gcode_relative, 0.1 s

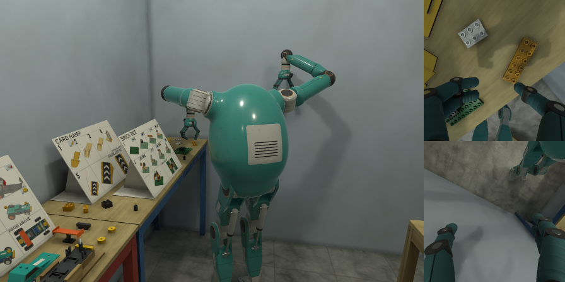R 294 -414 381, 0 1 -100, 0 100 1, 126, tips 0 -75 146, 12 74 147, -12 74 147. L 563 130 52, -1 2 -100, 21 -98 -2, 56, tips 0 42 142, 12 -31 132, -12 -31 132. Base. Camera -1367 690 568, 91 -34 -26, -35 -94 2

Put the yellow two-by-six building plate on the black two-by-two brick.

T2 G91 G1 X9.3 Y-7.7 Z-1.2 A-0.1 B-0.1 C-3.5 S46.1
T2 M100 (thumb) 0.0 -5.5 -0.9
T2 M100 (index) 0.0 -2.9 1.0
T2 M100 (middle) 0.0 -2.9 1.0
